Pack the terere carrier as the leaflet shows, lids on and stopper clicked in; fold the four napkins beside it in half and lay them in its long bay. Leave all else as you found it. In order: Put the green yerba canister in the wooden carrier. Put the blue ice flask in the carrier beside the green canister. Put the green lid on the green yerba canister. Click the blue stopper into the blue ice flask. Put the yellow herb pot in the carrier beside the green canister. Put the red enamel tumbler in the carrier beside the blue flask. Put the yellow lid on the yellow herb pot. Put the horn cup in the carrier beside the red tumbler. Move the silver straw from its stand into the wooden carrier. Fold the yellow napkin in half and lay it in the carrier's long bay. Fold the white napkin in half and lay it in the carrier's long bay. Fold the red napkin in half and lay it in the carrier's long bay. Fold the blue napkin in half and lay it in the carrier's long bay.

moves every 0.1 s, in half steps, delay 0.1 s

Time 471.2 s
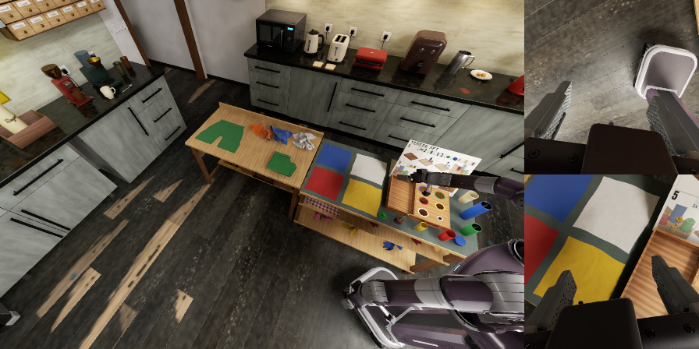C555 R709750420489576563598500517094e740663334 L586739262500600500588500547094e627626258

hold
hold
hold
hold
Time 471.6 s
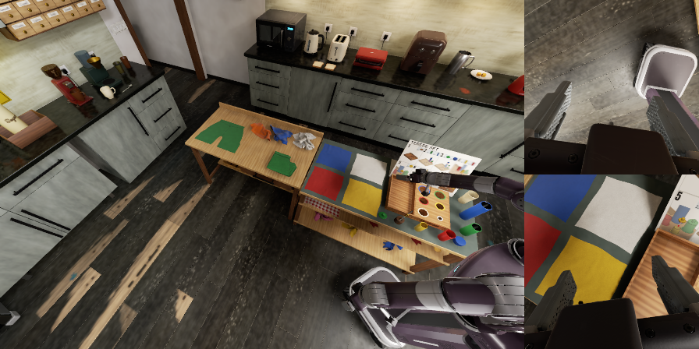C555 R709750420488576564598500518094e740663334 L586739261500600500588500547094e627626258

hold
hold
hold
R515502490498502501500
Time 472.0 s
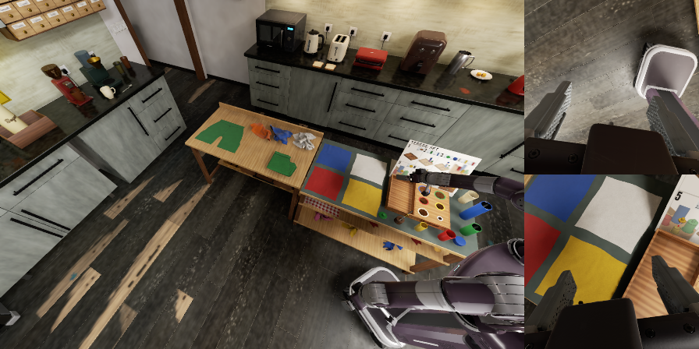C555 R709750420488576563598500518094e740663334 L586739262500600500588500547094e627627258

R531506480494504500500
R550510468490508502500
R562514461488510502500
R570516459488512502500e519468499 Le502500499
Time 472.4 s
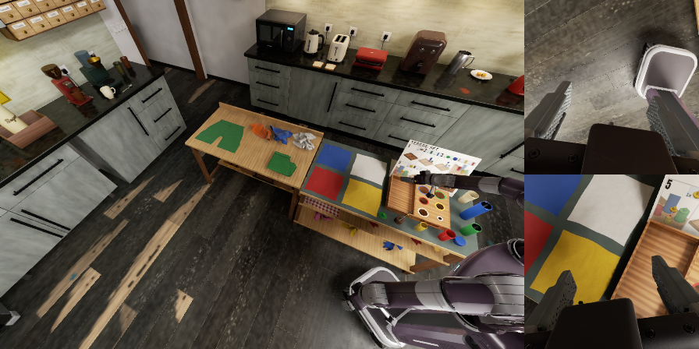C555 R716752415490579560599502514094e742661333 L586739262500600500588500547094e627626258

R569516457487512500500e518466502 Le504500499
R567516457487512500500e520472501 Le504500499
R567516457485512501500e523478498 Le504500499
R568516455485512501500e523480498 Le504500499
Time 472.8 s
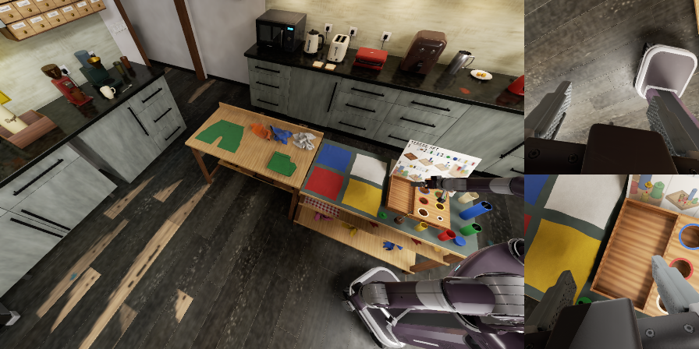C555 R730755406494584554600504505094e747655332 L586739262500600500588500547094e628627258

R568516455487512500500e523480500 Le504500499
R568518455487512500500e523482504 Le504500499
R569516457485512501500
R569516457485512501500
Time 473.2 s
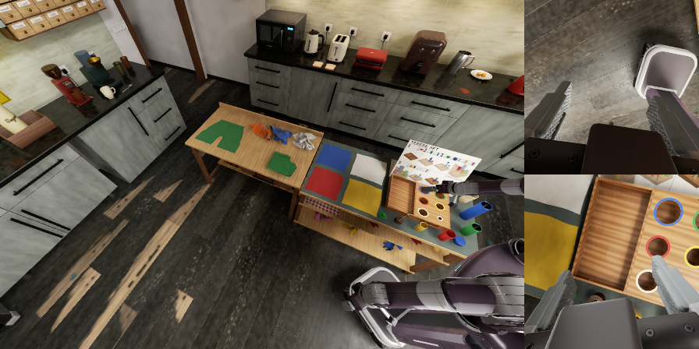C555 R744759397497589546600505497094e752651331 L586739262500600500588500547094e628627258

R569516457485512501500
R568516455487512500500
R568516455487512500500
R569516457487512500500
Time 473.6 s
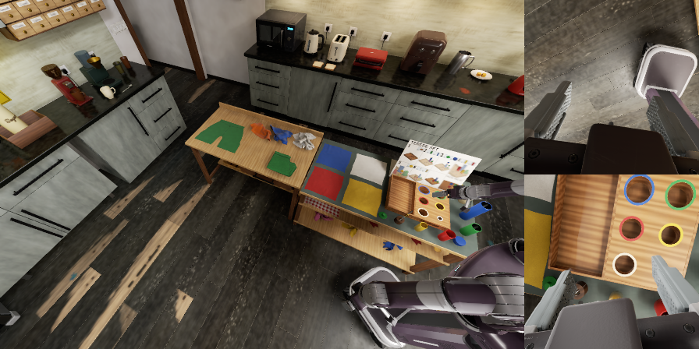C555 R758762388499593537599506488094e758648332 L586739262500600500588500547094e628627258

R568516455485512501500
R568516455485512501500
R569516457485512501500
R569516457487512500500
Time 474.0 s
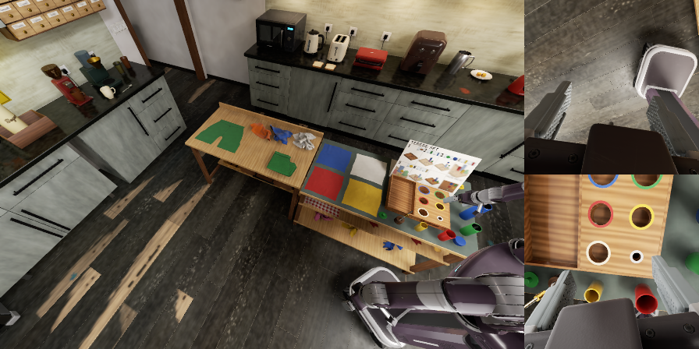C555 R772765378500596528598507479094e765646335 L586739262500600500588500547094e628627258

R568516455487512500500
R567516456487512499500
R567516456485512499500
R568516455485510501500
